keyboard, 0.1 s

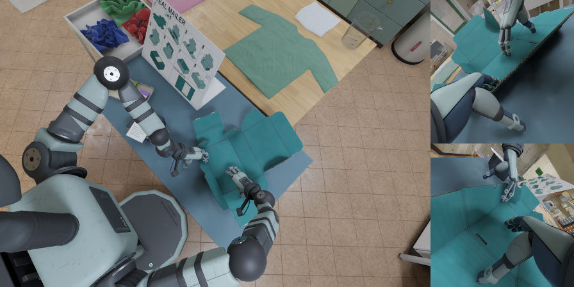R 133 941 157, -13 99 4, -47 -10 88, 81, tips 12 -19 98, 18 97 99, 3 99 101, -10 99 97. L -30 931 237, 3 98 -20, -93 -5 -36, 81, tips 13 10 103, 18 -89 104, 4 -91 105, -11 -90 102. Base. Camera 1814, 5 94 33, 100 -6 0

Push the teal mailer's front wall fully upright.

L> a2 s4 q1
